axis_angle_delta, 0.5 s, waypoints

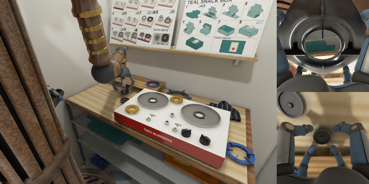R 603 -228 867, 0 0 -100, 95 32 0, 84, tips 0 -52 179, 51 0 179, 0 52 179, -51 0 179. L 219 166 944, 14 -10 -98, -17 98 -12, 195, tips 0 126 167, 127 0 167, 0 -127 167, -127 0 167. Base. Camera -374 -473 1362, 88 11 -47, 12 -99 -1

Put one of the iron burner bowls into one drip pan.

right position: 0.5 -0.3 -0.7; rotation: 0.17 -0.16 -0.97 0.3; gripper: 8.4; thumb: 0.0 0.0 0.0; index: 0.0 0.0 0.0; middle: 0.0 0.0 0.0; ring: 0.0 0.0 0.0
left position: 0.0 0.0 0.1; rotation: -0.94 0.34 0.00 0.1; thumb: -0.6 -4.2 1.1; index: -6.6 -0.1 1.3; middle: 0.1 6.6 1.2; ring: 6.2 -0.1 1.2
base: 0.0 0.0 0.0
